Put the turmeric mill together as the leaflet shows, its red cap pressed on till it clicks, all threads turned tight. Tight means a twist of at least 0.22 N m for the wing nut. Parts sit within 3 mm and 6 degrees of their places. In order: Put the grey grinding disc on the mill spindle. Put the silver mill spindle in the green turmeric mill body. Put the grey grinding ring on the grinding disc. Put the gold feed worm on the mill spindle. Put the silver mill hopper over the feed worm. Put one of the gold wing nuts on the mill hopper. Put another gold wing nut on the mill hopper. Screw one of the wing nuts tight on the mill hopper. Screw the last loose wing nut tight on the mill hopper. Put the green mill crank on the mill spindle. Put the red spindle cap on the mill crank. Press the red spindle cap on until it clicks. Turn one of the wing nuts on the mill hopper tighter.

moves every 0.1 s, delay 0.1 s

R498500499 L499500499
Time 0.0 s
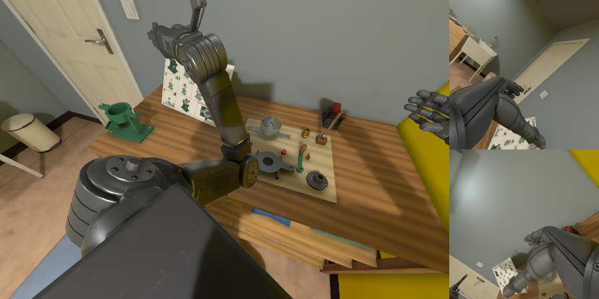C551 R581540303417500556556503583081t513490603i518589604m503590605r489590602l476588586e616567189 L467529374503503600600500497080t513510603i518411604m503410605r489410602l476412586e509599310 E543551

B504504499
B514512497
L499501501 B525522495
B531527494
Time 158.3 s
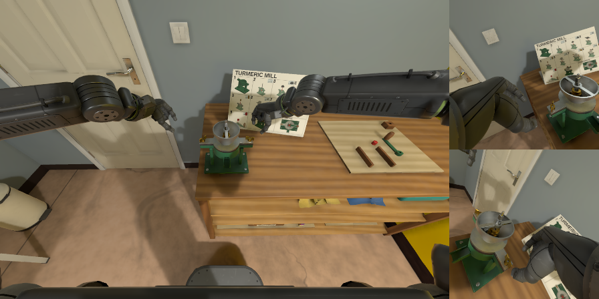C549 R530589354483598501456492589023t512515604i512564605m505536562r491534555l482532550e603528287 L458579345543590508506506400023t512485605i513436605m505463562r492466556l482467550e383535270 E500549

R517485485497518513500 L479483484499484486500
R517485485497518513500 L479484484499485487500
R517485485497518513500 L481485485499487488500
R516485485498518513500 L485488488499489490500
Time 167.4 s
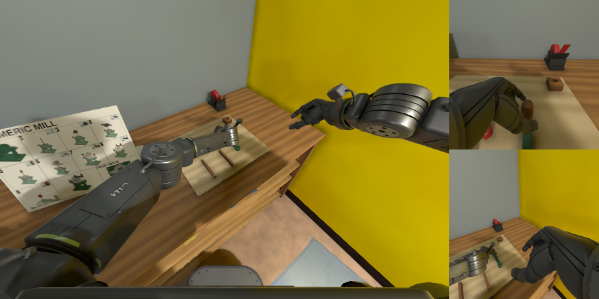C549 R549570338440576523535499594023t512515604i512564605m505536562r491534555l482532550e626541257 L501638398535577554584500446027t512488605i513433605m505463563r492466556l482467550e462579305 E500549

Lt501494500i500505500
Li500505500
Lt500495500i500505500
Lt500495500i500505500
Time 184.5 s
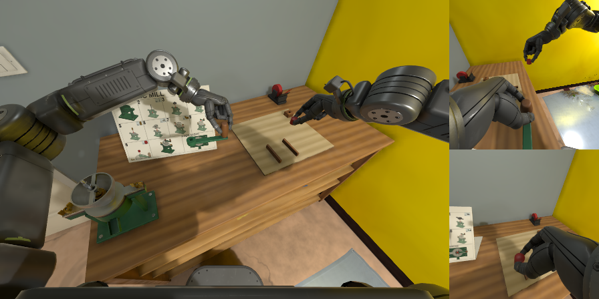C549 R550570339448584517533501595006t513526604i513553605m506538553r492536547l482534543e623540260 L499572332531579447415498448008t513475604i513446605m506462552r491464547l482465543e405550298 E500549

B482550530
B480555533
B480556534
B481553533
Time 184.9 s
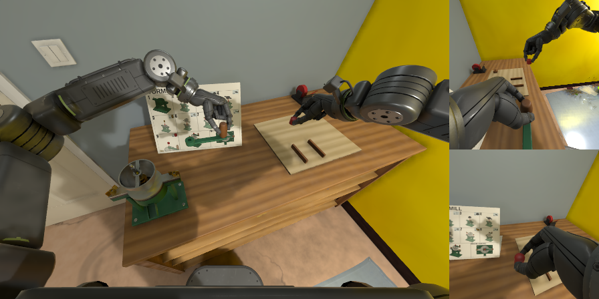C549 R550569338449584518532500595006t513526604i513553605m506538553r492536547l482534543e625540259 L499572331531579447415499447008t513475604i513446605m506462552r491464547l482465543e406550297 E500549

B483547529
B486538523
B491527516
B496513508
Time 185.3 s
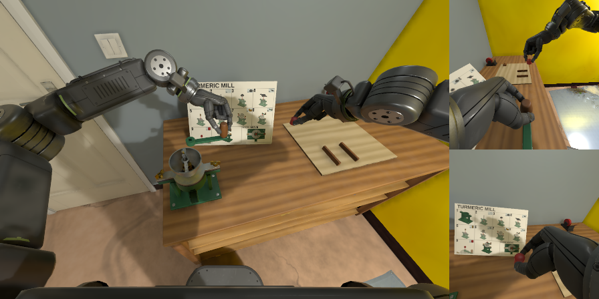C549 R550569338449584518533500595007t513526604i513553605m506538553r492536547l482534543e626540260 L499572331532579448415499448008t513475604i513446605m506462552r491464547l482465543e408550298 E500549

hold
hold
hold
R498498497501500500500
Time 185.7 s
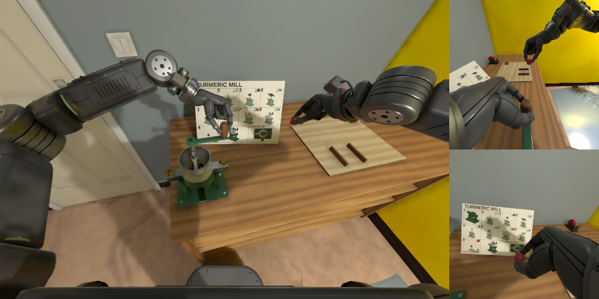C549 R550569338449584517533500595006t513526604i513553605m506538553r492536547l482534543e624540260 L499572332531579447415499448008t513475604i513446605m506462552r491464547l482465543e406550298 E500549

hold
hold
hold
L501504498
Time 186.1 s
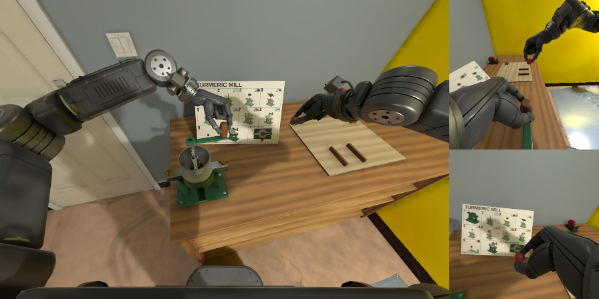C549 R550569338449584518533500595006t513526604i513553605m506538553r492536547l482534543e625540260 L499572331531579448415499448008t513475604i513446605m506462552r491464547l482465543e406550298 E500549

L501507496501501500500
L500510495
L500509496501502500500
L500507497
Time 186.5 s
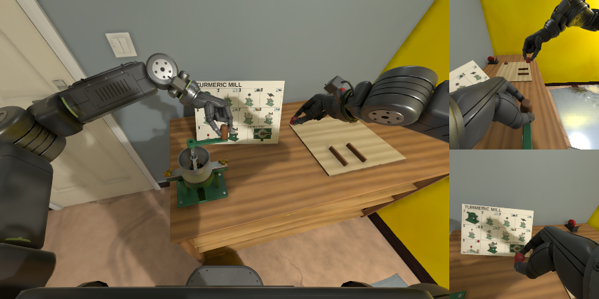C549 R550569338449584518533500595006t513526604i513553605m506538553r492536547l482534543e625540260 L499574331531580448414499448008t513475604i513446605m506462552r491464547l482465543e406552298 E500549

hold
hold
hold
hold
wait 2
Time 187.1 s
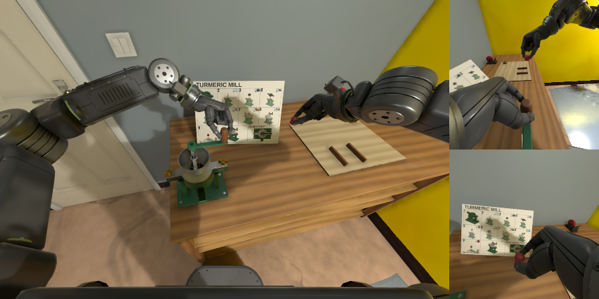C549 R550569338449584518533500595006t513526604i513553605m506538553r492536547l482534543e625540260 L500576330530580448414500449008t513475604i513446605m506462552r491464547l482465543e406553298 E500549

L498500499
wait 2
L500499498
L500499498
hold
Rt502516495i503483493r500501499l500501499 L499500498
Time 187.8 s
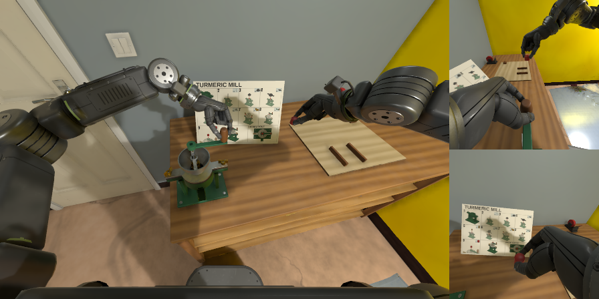C549 R550569338449584518533500595006t513526604i513553605m506538553r492536547l482534543e625540260 L499576330530580448414500449008t513475604i513446605m506462552r491464547l482465543e406553298 E500549

L499502498501499500500
L500503498
L500503499
L500503499
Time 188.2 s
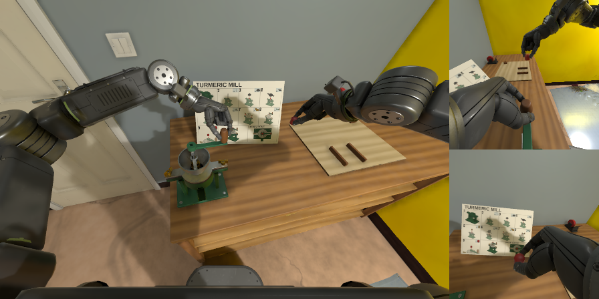C549 R550569338449584518533500595007t513525604i513552605m506538553r492536547l481535542e625540260 L499576330531580448414500449008t513475604i513446605m506462552r491464547l482465543e405553297 E500549

L499502499
L499502498
hold
L500501498
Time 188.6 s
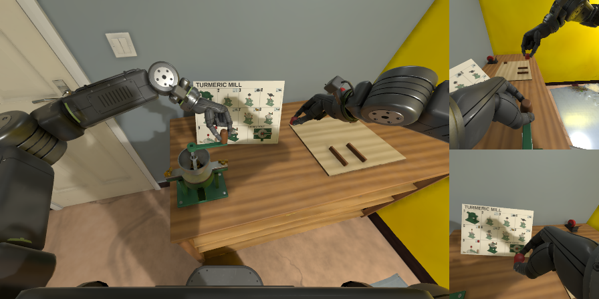C549 R550569338449584518533500595007t513525604i513552605m506538553r492536546l481535542e625540260 L499577330531580449414500449008t513475604i513446605m506462552r491464547l482465543e405553297 E500549

L500501498
L500502498
hold
L499501499
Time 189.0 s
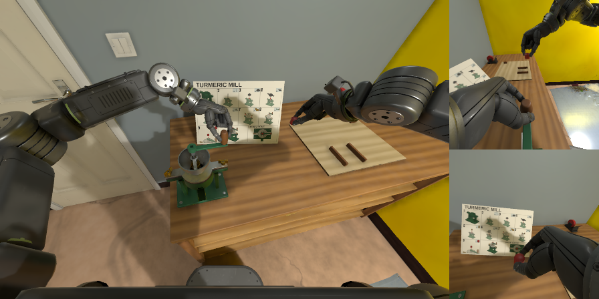C549 R550569338449584518533500595007t513525604i513552605m506538553r492536546l481535542e625540260 L499578330531580449414500449008t513475604i513446605m506462552r491464547l482465543e405554297 E500549

hold
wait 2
L500502499
L500504498500501501500
L499505499
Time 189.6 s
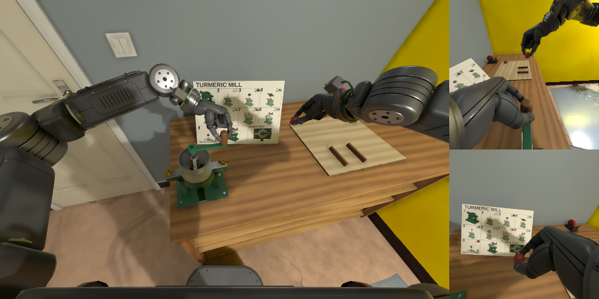C549 R550569338449584518533500595007t513525604i513552605m506538553r492536546l481535542e625540260 L499579330531580449414500449008t513475604i513446605m506462552r491464547l482465543e405554297 E500549

L499504499
L499503499
L499502498
L500501497
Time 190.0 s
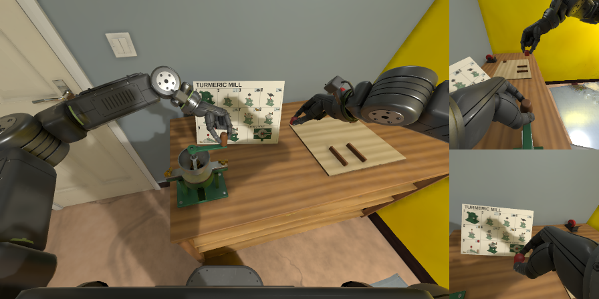C549 R550569338449584518533500595007t513525604i513552605m506538553r492536546l481535542e625540260 L499580330530580448414499449008t513475604i513446605m506462552r491464547l482465543e406555297 E500549

L500501497
L500501498
L500502499
hold
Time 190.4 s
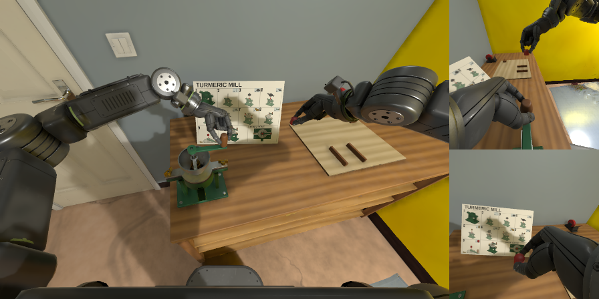C549 R550569338449584518533500595007t513525604i513552605m506538553r492536546l481535542e625540260 L499581330530580448414499449008t513475604i513446605m506462552r491464547l482465543e405555297 E500549

L500502499
L499502499
Rt502518494i503485495 L499503498
L499504498
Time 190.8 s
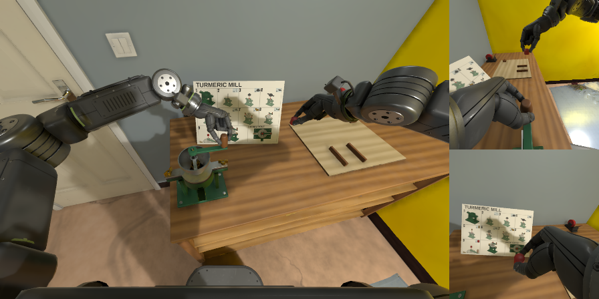C549 R550569338449584518533500595007t513525604i513552605m506538553r492536546l481535542e625540260 L499582330530580448414499449008t513475604i513446605m506462552r491464547l482465543e406555298 E500549

L500504498
L500504499
L500504499
Rt502516494i502483493
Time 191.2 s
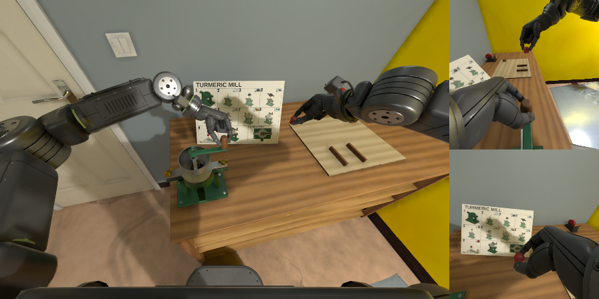C549 R550569338449584518533500595007t513526604i514553605m506538553r492536546l481535542e625540260 L499583330530580448414499449008t513475604i513446605m506462552r491464547l482465543e405556297 E500549

hold
hold
hold
R501500499 Lt502482494i504520493
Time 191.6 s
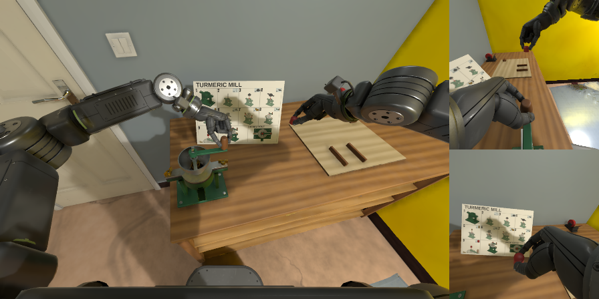C549 R550569338449584518533500595007t513525604i516552605m506538553r492536546l481535542e625540260 L499584330530580448414499449008t513475604i513446605m506462552r491464547l482465543e406556297 E500549

R502499499 L499500499t500494498i501507498
Lt500501500i499500500
L499499500i498499500
Rt503517494i500484494 L497492503t500501500i499498500
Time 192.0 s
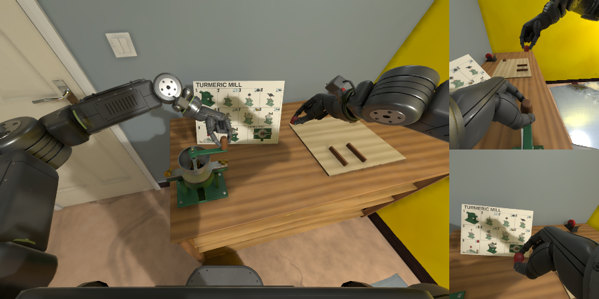C549 R551569338449584518533500595007t513525604i516552605m506538553r492536546l481535542e625541259 L499584330530580448414499449011t513477605i513444605m506462552r491464547l482465543e405557297 E500549

R497499498 L494484508t500501500i500498500
R485494496500498500500 L488476514500498499500t500506500i500495500m500500502r500501501l500500501e502488502
R471489494500496500500 L483472516500495499500t500509500i501491500m500501505l501502502e499488500
R454483492500493500500 L478478512500489499500i500493500m500502506r500502505l500502504e488490492
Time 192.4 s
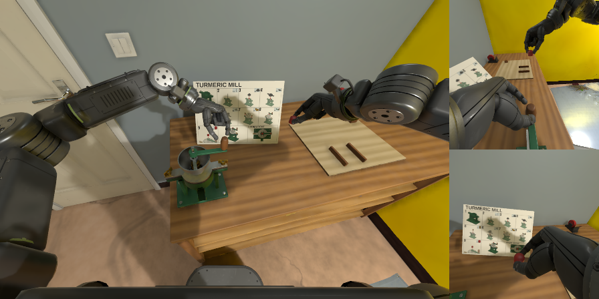C549 R548568338448584517531500595007t514526604i513552605m506538553r492536546l481535542e624540260 L496578334531580449414499448016t513480605i512440606m505462553r491464547l482465543e405555298 E500549

R443481490501492500500 L474488505500483499500i500497500m500501506r500501504l500501503e478494484
R436485488501491501500 L472495500500479499500m500500505l500500502
R434492486500492501500 L472497497500478499500r500500502l500499503
R434500485500492501500e460479543 L472497497500478499500
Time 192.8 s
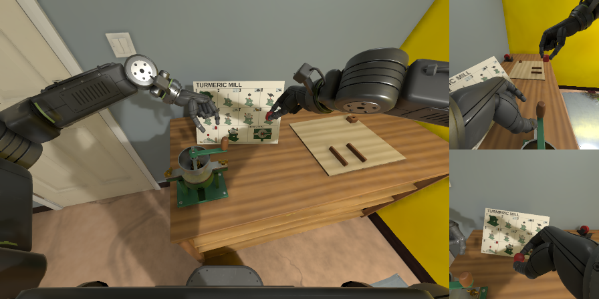C549 R528562334447584513522499598007t515526604i513552605m506538553r492536546l481535542e617532271 L488573337542580456427500432024t513486605i512435606m505464561r492466551l482467547e398551292 E500549

R435506485500492501500e457481542 L473497497500478499500m500500501r500500502
R435509485501492501500e454484540 L473498498499477499500r500500502
R435510485501493501500 L473498497499477499500
R435511485500493501500 L473498497500477499500r500500502
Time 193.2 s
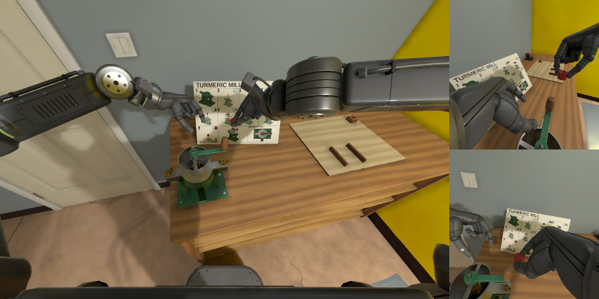C549 R505564329445583508513499599007t515526604i513552605m506538553r492536546l481535542e602524286 L479572337553579469449501414024t513486605i512436606m505464562r492466554l482466549e388549281 E500549

R436513485500493501500t500517495e444497534 L474498497500478499500
R446524490500494501500e450506530 L474498497500478499500
R460535494501495500500 L475498498500478499500
R476538499 L475498497500478499500
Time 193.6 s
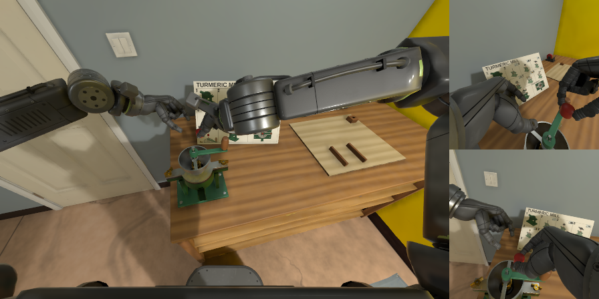C549 R483570325445583503505499600007t514526604i513552605m506538553r492536546l481535542e583522298 L469572337561578486475501403024t513486605i512436606m505464562r492466555l482466549e381548271 E500549

R489533501 L476498497499478499500
R497521501500500501500 L476497497499477499500
L475498497499477499500
R501503499 L475497497500478499500
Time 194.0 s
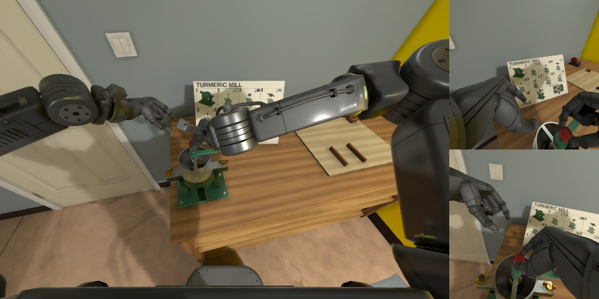C549 R478581325444583503503499600007t514526604i513552605m506538553r492536546l481535542e576529304 L460571337564577503503501400024t513486605i512436606m505464562r492466555l482466549e377548262 E500549

L476498497500478499500
L479498498500480500500
L483499498500484500500
L490499498500490500500
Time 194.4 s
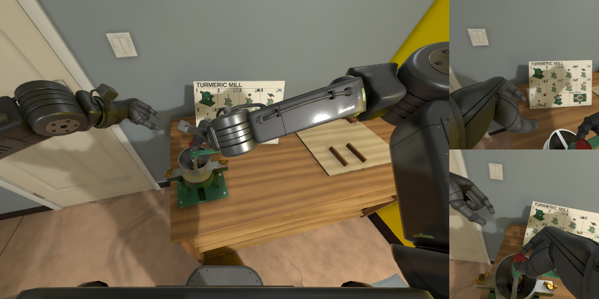C549 R478581325444583503503499600007t514526604i513552605m506538553r492536546l481535542e576529304 L451570337562576519529500404024t513486605i512436606m505464562r492466555l482466549e375549255 E500549

hold
hold
hold
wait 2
L502500499
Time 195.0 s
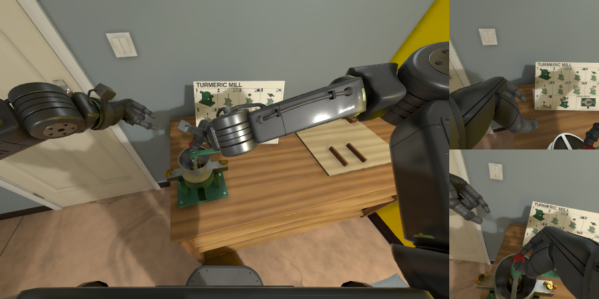C549 R478581325444583503503499600007t514526604i513552605m506538553r492536546l481535542e576529304 L449570337561576523535500406024t513486605i512436606m505464562r492466555l482466549e374549254 E500549

hold
L502500499
hold
hold
Rt500517494
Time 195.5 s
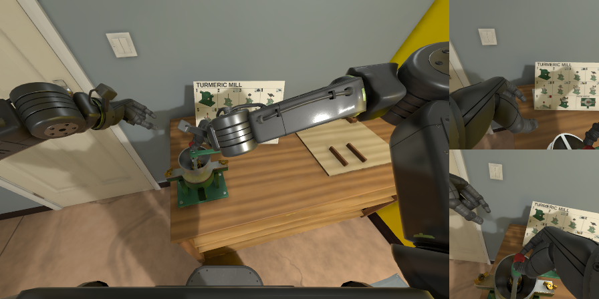C549 R478581325444583503503499600007t514526604i513552605m506538553r492536546l481535542e576529304 L450570337561576523535500406024t513486605i512436606m505464562r492466555l482466549e374549254 E500549

R501502499501500500500
R501503499501499499500
R501505499
R501505499
